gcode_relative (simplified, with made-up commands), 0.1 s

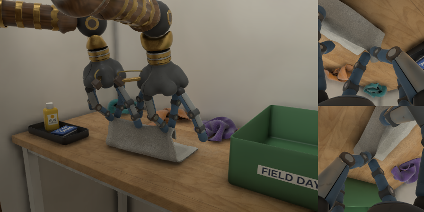R 433 -137 110, 25 1 -97, 95 -21 24, 1, tips 0 -12 181, 116 0 177, -3 9 182, -115 0 177. L 431 59 109, 24 0 -97, -95 21 -23, 2, tips 0 10 180, 115 0 177, 4 -11 180, -115 0 177. Base. Camera -181 -481 339, 83 50 -25, 52 -86 0

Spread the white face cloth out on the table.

T1 G91 G1 X-7.4 Y0.1 Z-6.0 A-0.1 B-0.2 C0.0 S0.3
T2 G91 G1 X-7.2 Y-0.5 Z-6.7 A0.0 B-0.3 C0.0 S0.0
